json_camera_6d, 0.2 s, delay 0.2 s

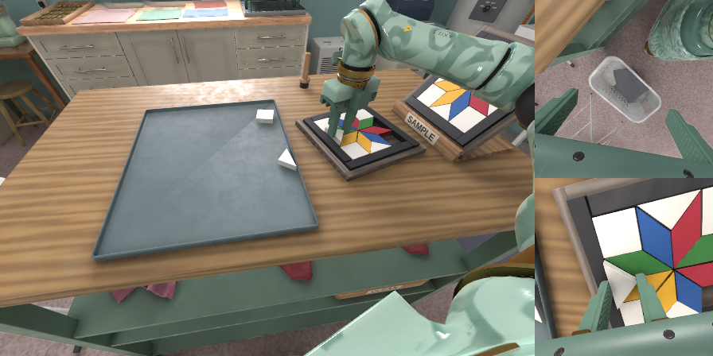R 174 -118 547, 1 67 74, 91 -31 27, 31. L -378 186 140, 0 66 75, 68 55 -49, 110. Base. Head -28 48. Camera 1310, 0 -67 -74
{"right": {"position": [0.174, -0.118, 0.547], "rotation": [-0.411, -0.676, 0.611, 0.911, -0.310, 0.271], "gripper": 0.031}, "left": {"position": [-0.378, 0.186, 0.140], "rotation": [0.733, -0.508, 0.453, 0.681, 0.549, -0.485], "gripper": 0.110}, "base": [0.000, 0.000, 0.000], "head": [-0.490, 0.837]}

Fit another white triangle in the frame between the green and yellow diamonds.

{"right": {"position": [0.173, -0.112, 0.554], "rotation": [-0.412, -0.676, 0.611, 0.911, -0.310, 0.271], "gripper": 0.021}, "left": {"position": [-0.378, 0.186, 0.140], "rotation": [0.733, -0.508, 0.452, 0.681, 0.549, -0.485], "gripper": 0.110}, "base": [0.000, 0.000, 0.000], "head": [-0.491, 0.837]}
